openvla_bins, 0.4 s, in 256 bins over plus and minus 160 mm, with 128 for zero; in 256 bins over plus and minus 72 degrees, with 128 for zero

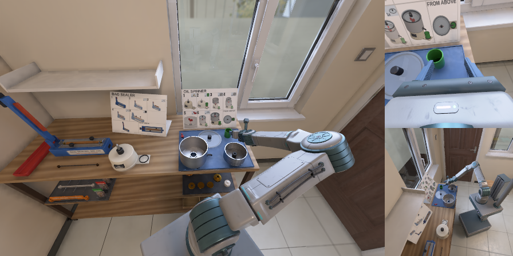R 303 29 975, -2 -10 99, 100 -3 2, 76. Base. Head -31 43. Camera 1586, 0 -74 -68

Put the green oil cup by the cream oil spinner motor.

95 113 126 134 154 151 176 128 128 128 128 128
